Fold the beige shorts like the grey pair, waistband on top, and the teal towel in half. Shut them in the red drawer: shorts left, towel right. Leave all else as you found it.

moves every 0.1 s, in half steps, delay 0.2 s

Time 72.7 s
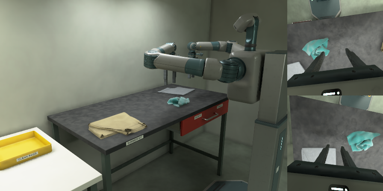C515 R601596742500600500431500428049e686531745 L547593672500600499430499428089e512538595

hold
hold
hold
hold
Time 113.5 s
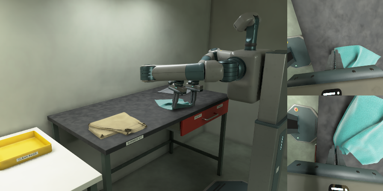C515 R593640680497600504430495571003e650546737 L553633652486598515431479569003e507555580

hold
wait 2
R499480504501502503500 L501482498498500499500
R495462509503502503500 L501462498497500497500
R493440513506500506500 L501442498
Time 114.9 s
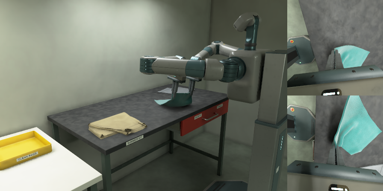C515 R589617685491599509430487571003e654530737 L551612653488598512431483570003e507542578

R480380520505500504500e518428485 L489388513
R486378514 L493386508e511434498
R493376508503500503500 L497386503e512436496
R499378504503500503500 L500384500502500501500e515436495
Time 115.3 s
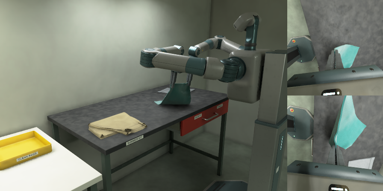C515 R585598690489599511431485570003e657519735 L549594655488599512431483570003e508532578

R500380500503500503500 L503388499e516440497
R503384499 L505390498501500503500
R503386497504500501500 L505396498501500503500
R506394496 L506402496
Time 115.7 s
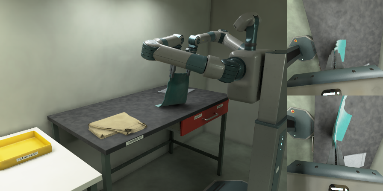C515 R584581691488598512431483570003e661507732 L548577656488598513431482570003e510521577

R506400494503500503500 L506408494502500501500
R507408492 L507414492
R509414493 L509420493502500501500e517456495
R509424493 L509430493501500503500e520450490
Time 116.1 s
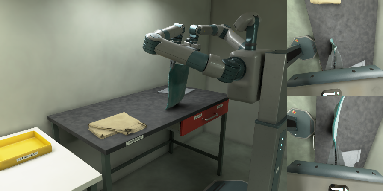C515 R584560690487598514431481570003e663499728 L548559655487598514431481570003e513512577

R508436494502500501500 L508440494e522446485
R506456494 L506460496e517460487
hold
hold
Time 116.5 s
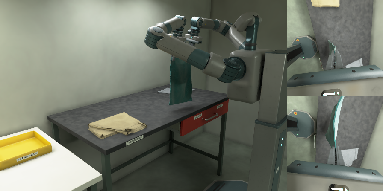C515 R585547689486598514431480570003e665493725 L549547654486598515431480570003e516504575

hold
hold
hold
hold
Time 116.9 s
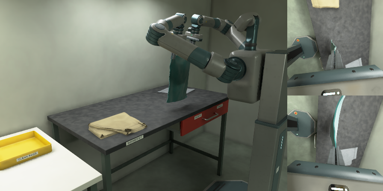C515 R585544689486598515431479570003e665491724 L550544654486598515431479570003e518501574

hold
hold
L503498499
hold
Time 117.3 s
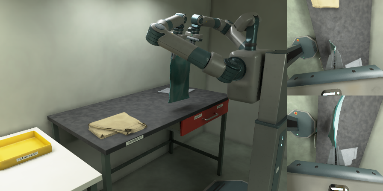C515 R585544689486598515431479570003e665491724 L550544654485598515431479570003e518501574

hold
hold
hold
hold
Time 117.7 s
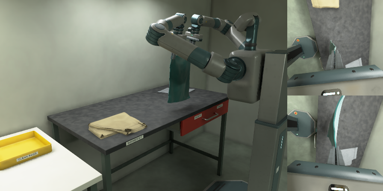C515 R585544689486598515431479570003e665491724 L550544654485598515431479570003e518500574

hold
hold
hold
hold
